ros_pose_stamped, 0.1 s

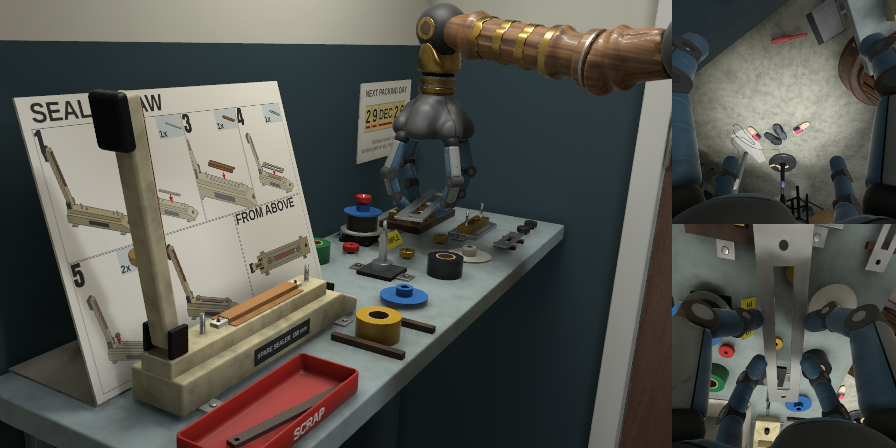R 461 -475 90, 0 0 -100, -65 76 0, 64, tips 0 -43 178, 40 2 178, 2 40 177, -42 -1 178. L 679 407 285, 0 0 -100, 0 -100 0, 195, tips 0 110 179, 110 0 179, 0 -110 179, -110 0 179. Base. Camera 270 694 365, 28 -92 -26, -95 -30 5
right_pose: {position: {x: 0.4615, y: -0.4754, z: 0.0905}, orientation: {x: -0.348, y: 0.937, z: -0.002, w: 0.002}}
right_gripper: {position: 0.0640}
right_thumb: {thumb_x: 0.0000, thumb_y: -0.0433, thumb_z: 0.1782}
right_index: {index_x: 0.0402, index_y: 0.0018, index_z: 0.1778}
right_middle: {middle_x: 0.0017, middle_y: 0.0403, middle_z: 0.1774}
right_ring: {ring_x: -0.0425, ring_y: -0.0010, ring_z: 0.1779}
left_pose: {position: {x: 0.6786, y: 0.4072, z: 0.2852}, orientation: {x: -1.000, y: 0.000, z: 0.001, w: 0.000}}
left_gripper: {position: 0.1954}
left_thumb: {thumb_x: 0.0000, thumb_y: 0.1097, thumb_z: 0.1789}
left_index: {index_x: 0.1098, index_y: 0.0000, index_z: 0.1788}
left_middle: {middle_x: 0.0000, middle_y: -0.1098, middle_z: 0.1788}
left_ring: {ring_x: -0.1098, ring_y: 0.0000, ring_z: 0.1788}
base: {forward: 0.0000, left: 0.0000, turn_left: 0.000}

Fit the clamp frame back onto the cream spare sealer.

right_pose: {position: {x: 0.4686, y: -0.4389, z: 0.1136}, orientation: {x: -0.342, y: 0.940, z: 0.000, w: -0.001}}
right_gripper: {position: 0.0488}
right_thumb: {thumb_x: 0.0000, thumb_y: -0.0354, thumb_z: 0.1756}
right_index: {index_x: 0.0282, index_y: -0.0039, index_z: 0.1730}
right_middle: {middle_x: -0.0033, middle_y: 0.0293, middle_z: 0.1734}
right_ring: {ring_x: -0.0305, ring_y: 0.0047, ring_z: 0.1739}
left_pose: {position: {x: 0.6786, y: 0.4074, z: 0.2851}, orientation: {x: -1.000, y: 0.000, z: 0.001, w: 0.000}}
